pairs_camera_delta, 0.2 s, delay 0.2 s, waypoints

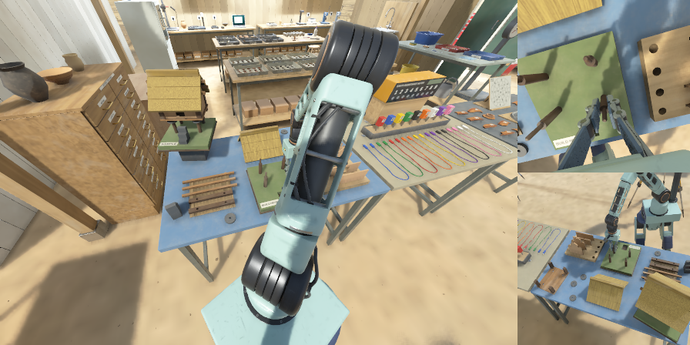R 151 0 814, 0 68 74, 96 -20 18, 16. Base. Head -39 47. Camera 652, 0 -69 -73

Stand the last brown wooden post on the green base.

position x=+0 y=+1 z=+1 rotation rx=-0.8 ry=+0.3 rz=-0.1 grip=+13
